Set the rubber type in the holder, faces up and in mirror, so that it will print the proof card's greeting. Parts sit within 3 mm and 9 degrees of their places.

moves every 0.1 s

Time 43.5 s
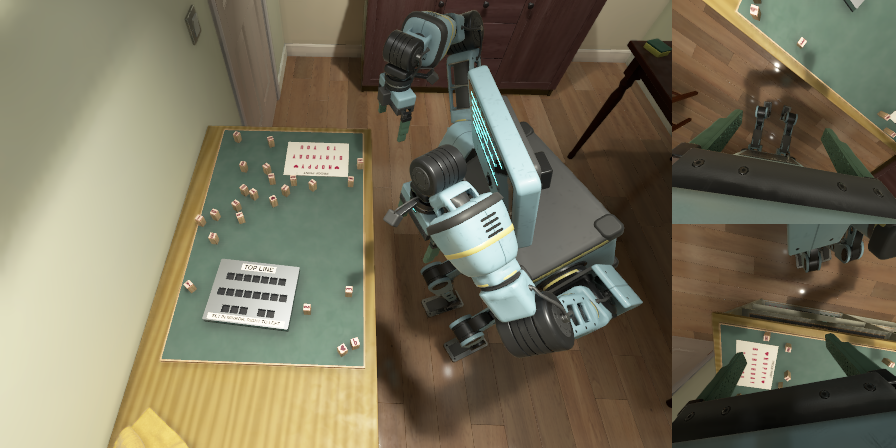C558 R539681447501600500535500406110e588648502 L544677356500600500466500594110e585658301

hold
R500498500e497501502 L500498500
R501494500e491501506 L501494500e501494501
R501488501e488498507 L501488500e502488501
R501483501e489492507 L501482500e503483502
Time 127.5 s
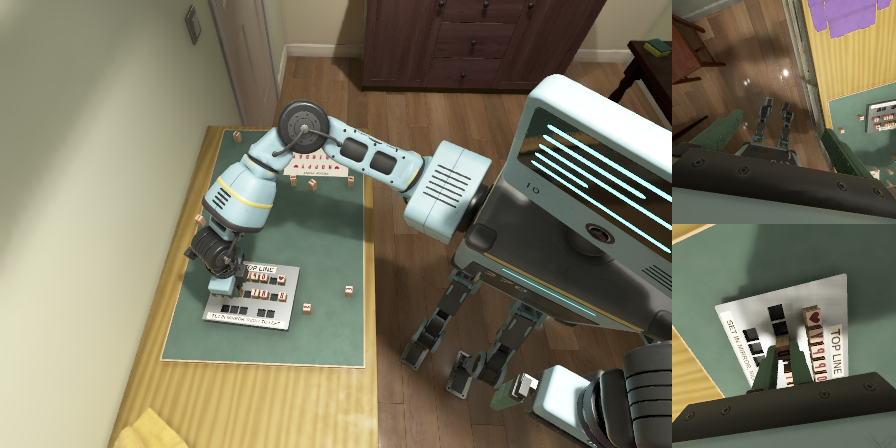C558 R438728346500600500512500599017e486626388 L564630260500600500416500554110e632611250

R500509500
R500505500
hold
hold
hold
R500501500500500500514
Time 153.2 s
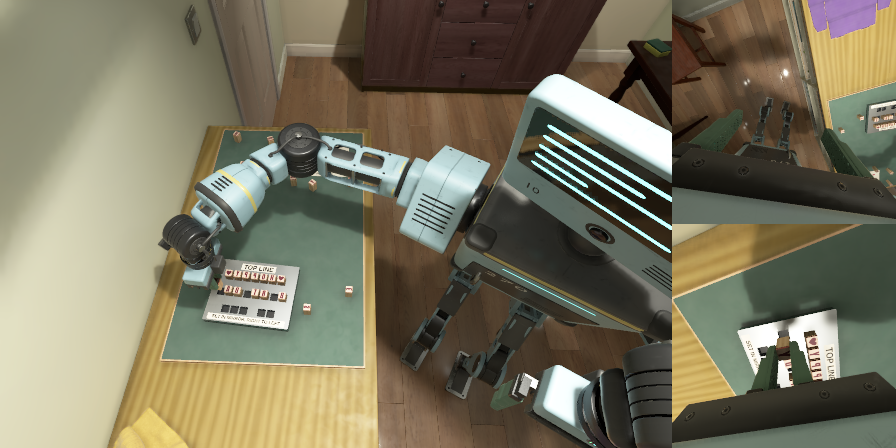C558 R427719348500600500512500599017e481659402 L564630260500600500416500554110e632611250

hold
hold
R500504500e500503499
R499507500e500504498
R499511500e500503498
R499514500e499502498
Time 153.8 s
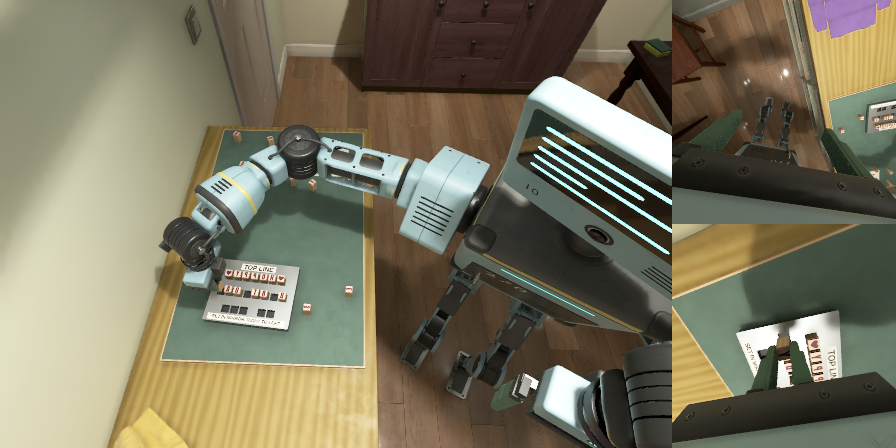C558 R426721348500600500513500599017e481660402 L564630260500600500416500554110e632611250

R500516500
R500515500
R500511500
R499508500
R499505500
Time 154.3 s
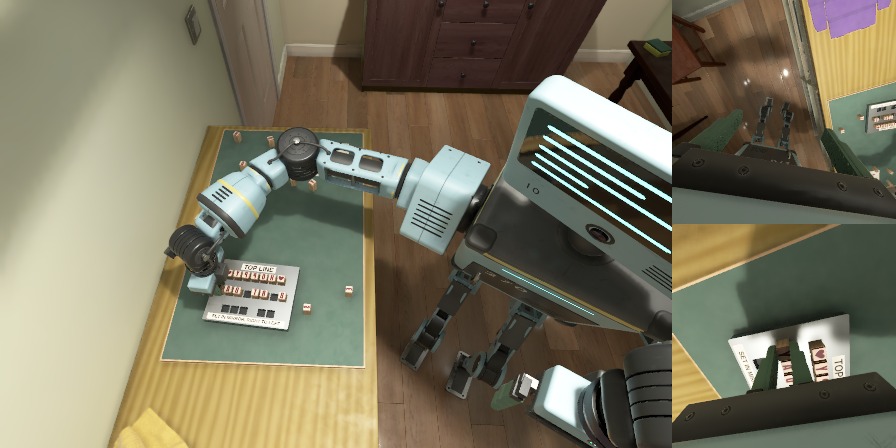C558 R426728348500600500512500599017e481661401 L564630260500600500416500554110e632611250

hold
hold
hold
R499500500501501500514
hold
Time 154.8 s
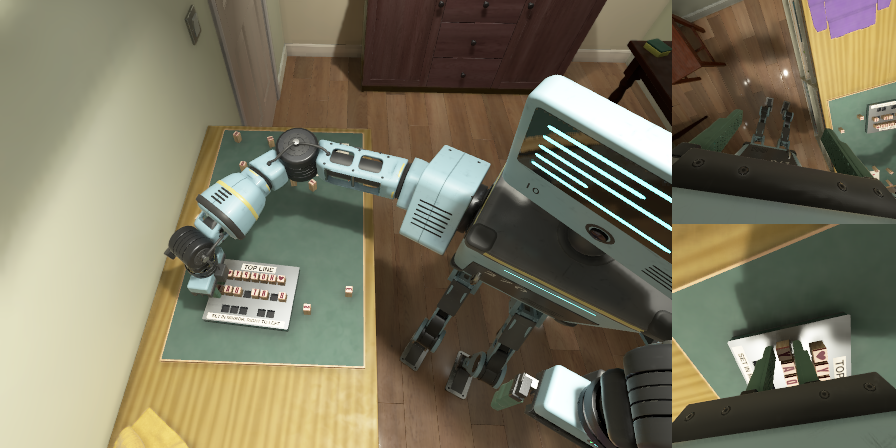C558 R426729348500600500513499599031e480661401 L564630260500600500416500554110e632611250

R500500500500500500500
hold
hold
hold
R500496500
R500490501
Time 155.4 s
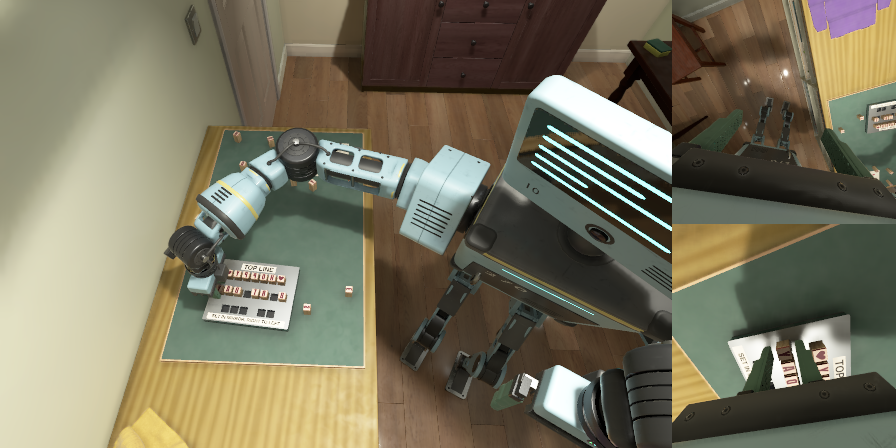C558 R426728348500600500513500599031e481661401 L564630260500600500416500554110e632611250

R501484502500499500500
R501482505500498500500
R503485516500496500500
R505489528500492500500
R507494543500488500500
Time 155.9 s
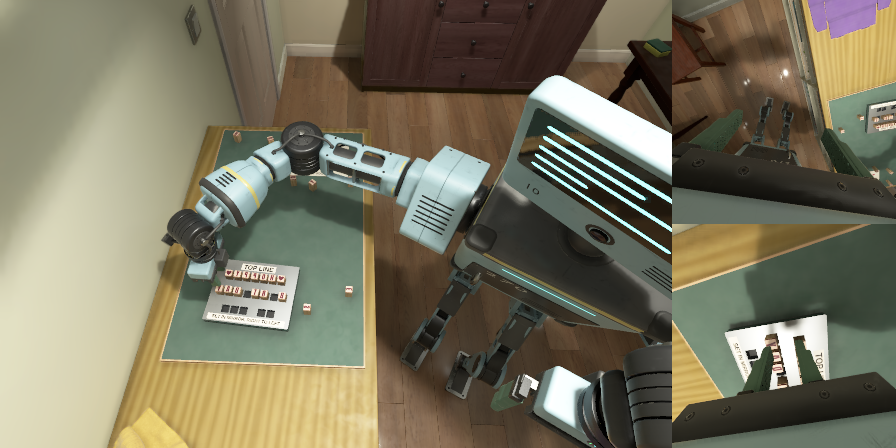C558 R428720355500600500506500600031e483661408 L564630260500600500416500554110e632611250

R509499553500486501500
R510501559500484501500
R511501560500483500500
R511501560501483500500e528519533
R510500561501483500500e529514530
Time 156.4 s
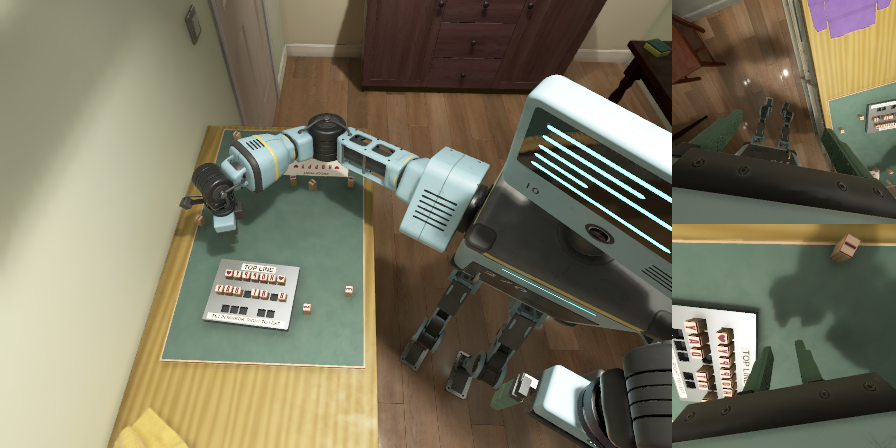C558 R433720383500600499479500598031e498673429 L564630260500600500416500554110e632611250

R510500561501483500500
R510501560500483500500
R511501560500483500500
R511501561501483500500
R510502561501483500500
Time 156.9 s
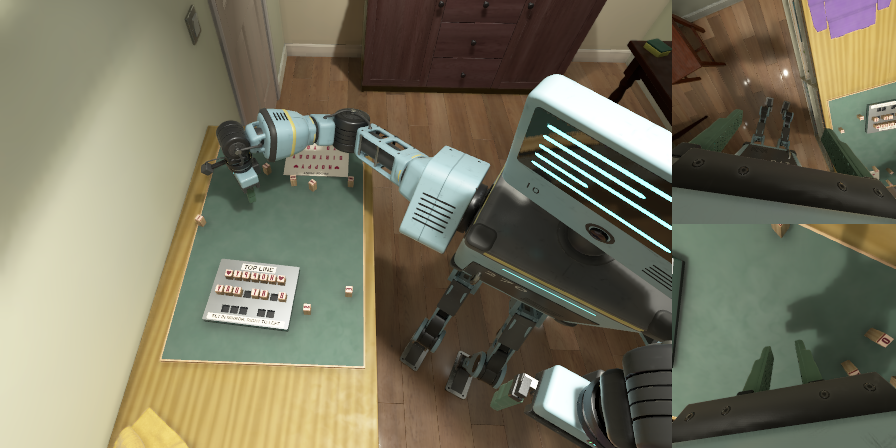C558 R439720417500600499449500586031e513679441 L564630260500600500416500554110e632611250

R510503560501483500500
R510505557501484500500
R509507551500485500500
R507508540500488500500
R505508528501492501500
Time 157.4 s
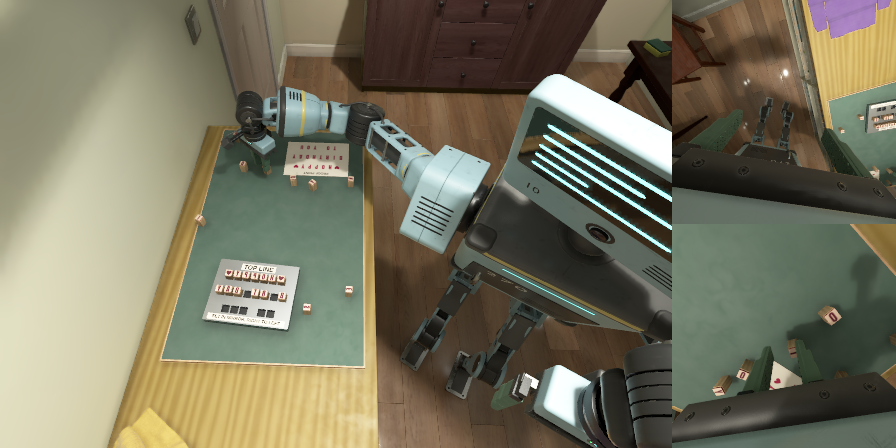C558 R445722447500600499426501567031e522679446 L564630260500600500416500554110e632611250

R502506515501496501500
R501503506500498500500
hold
hold
hold
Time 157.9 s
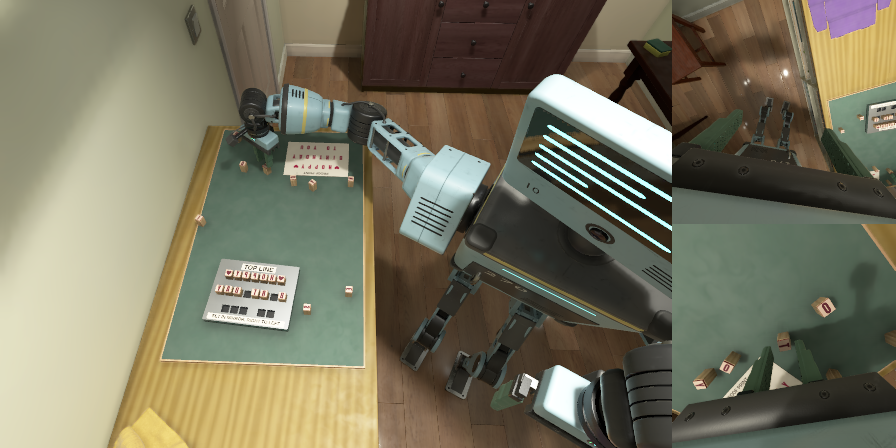C558 R446724453500600500422500563031e523679447 L564630260500600500416500554110e632611250

R500504500
R500508501501499500500
R500511501
R500512500500499500500
R500510500
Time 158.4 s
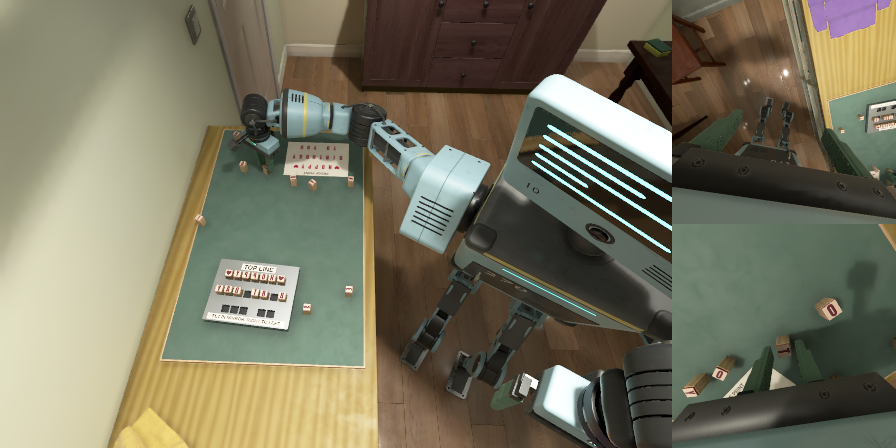C558 R446729453500600500421500561031e523680447 L564630260500600500416500554110e632611250

R500506500
R500503500
hold
R500500500
R500500500500500500469
hold
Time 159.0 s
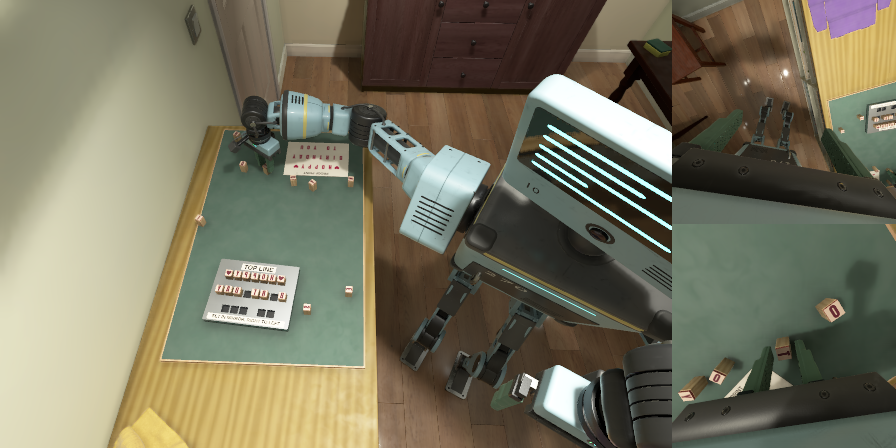C558 R446730453500600500421500561029e523681447 L564630260500600500416500554110e632611250

hold
hold
hold
hold
R500494498
R501487494500501500500
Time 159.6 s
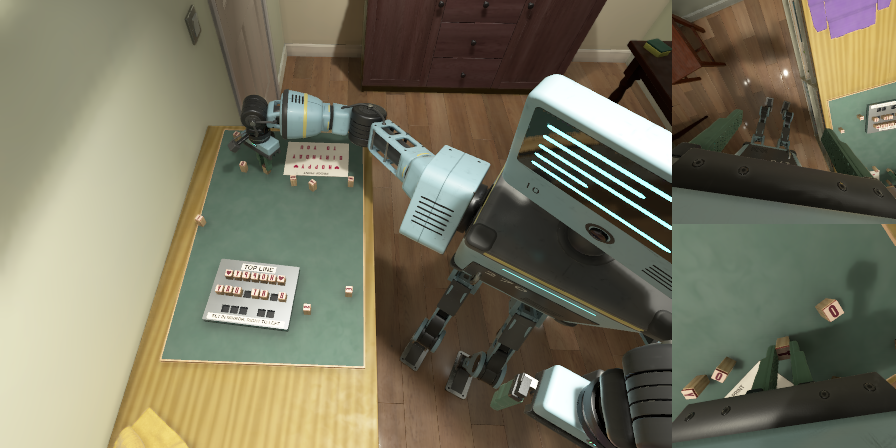C558 R446729453500600500421500562017e523680447 L564630260500600500416500554110e632611250

R503480484500504500500
R504474472500507500500
R505472457500511499500
R507475446499513499500
R508483441499514500500
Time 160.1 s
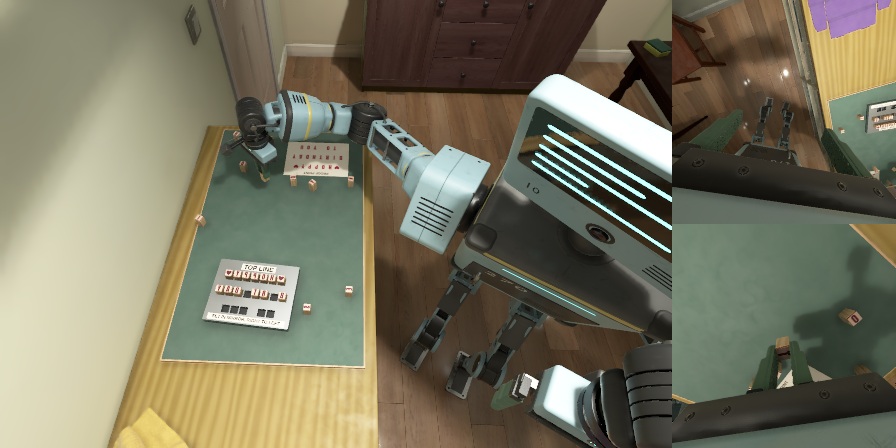C558 R449715431499600500434499575017e523679447 L564630260500600500416500554110e632611250

R508491439500515500500e490498495
R508497437499515499500e486492494
R508500437499515499500e482492491
R508500438499516499500
R507499438499516500500
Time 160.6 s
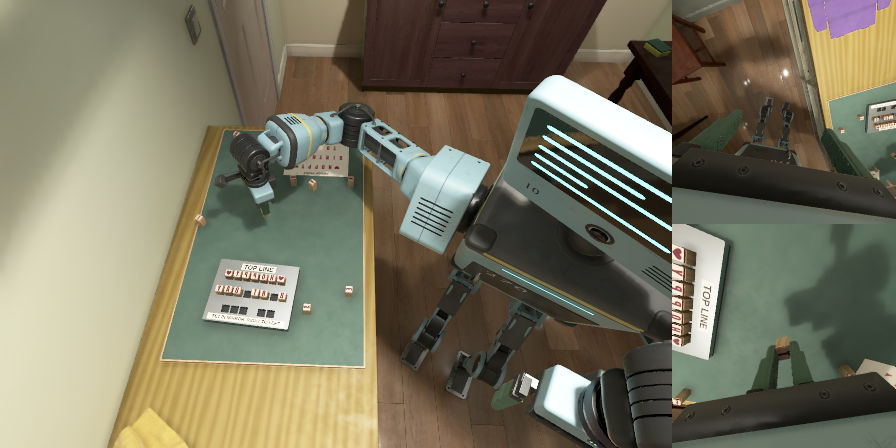C558 R452714401500600501456499590017e514676443 L564630260500600500416500554110e632611250

R508500438499515499500
R508500438500515499500
R507500438500516500500
R508500438499516500500
R508500439499515500500
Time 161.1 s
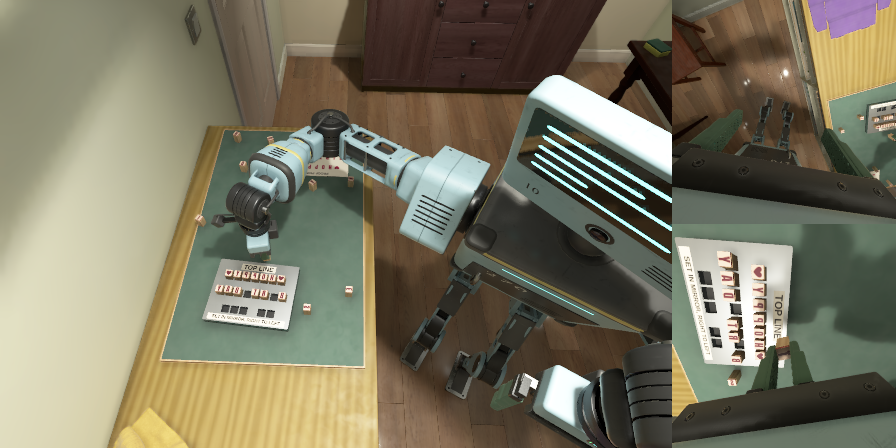C558 R456714366500600501483499599017e498671429 L564630260500600500416500554110e632611250

R508501439499515500500
R507504442500515500500
R506507447500514499500
R505508459499510500500
R504507472499507500500
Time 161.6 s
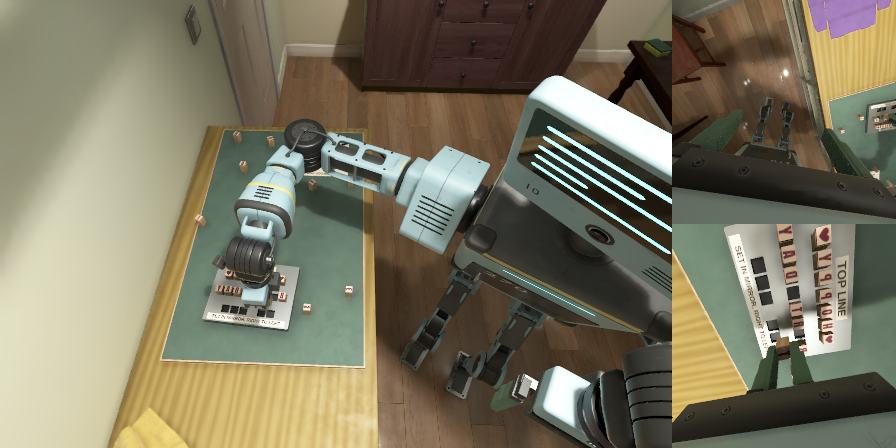C558 R460717335500600501510499600017e484662409 L564630260500600500416500554110e632611250

R502504486499504500500
R500502494
hold
hold
hold
R500504500
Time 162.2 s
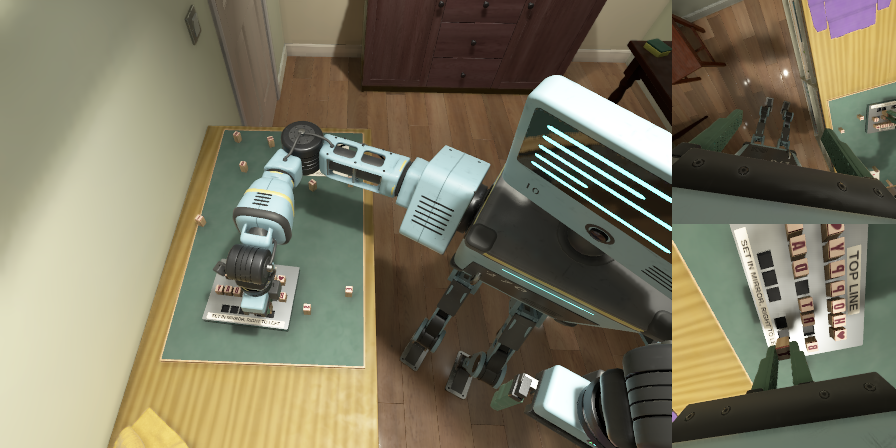C558 R460718332500600500512500599017e483661406 L564630260500600500416500554110e632611250

R500508499
R500512499
R500515499500501500500
R500517500
R500516500
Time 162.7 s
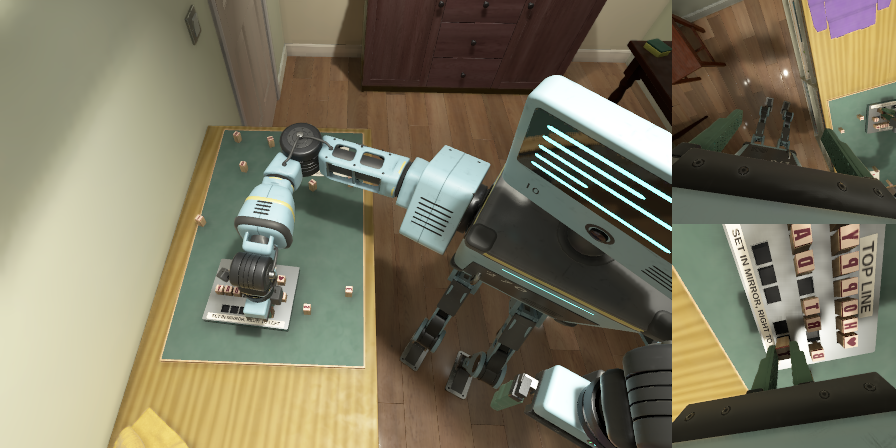C558 R460725332500600500513500599017e482661405 L564630260500600500416500554110e632611250

R500513500
R500509500
hold
R500502500
hold
hold
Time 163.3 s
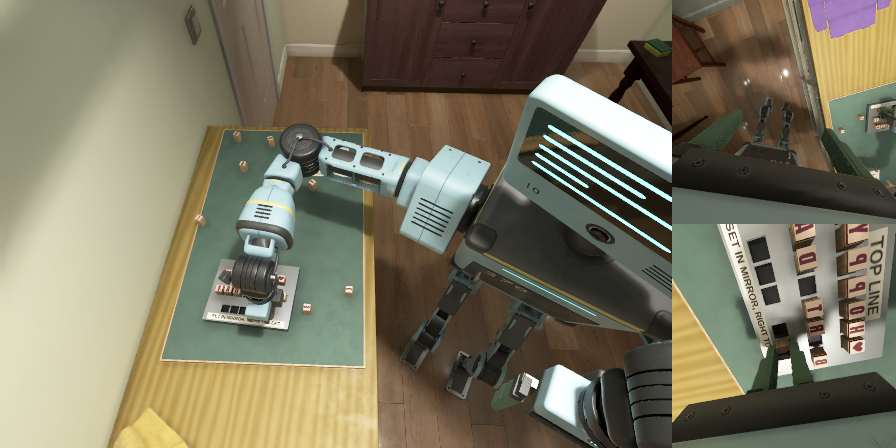C558 R460729332500600500513500599017e482661405 L564630260500600500416500554110e632611250

R500502500500500500514
hold
hold
R500500500
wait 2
R500495500
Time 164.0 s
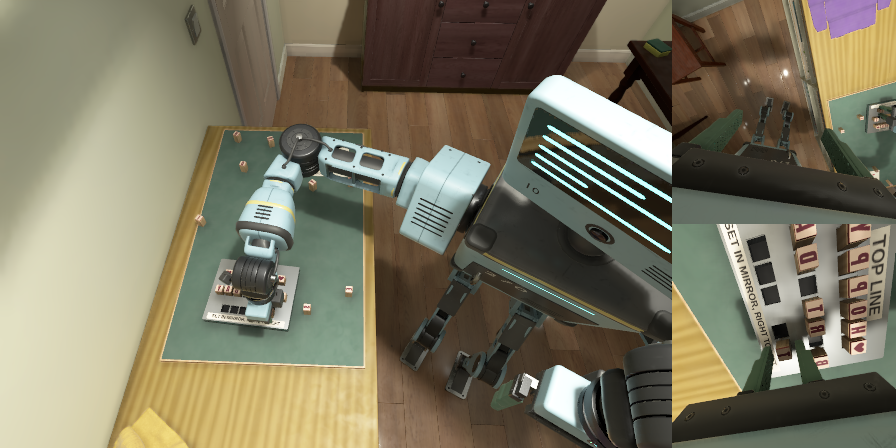C558 R460729332500600500513500599031e482662405 L564630260500600500416500554110e632611250

R500490500
R500484501
R500481504500501500500
R501483513500504500500
R501488524500508500500
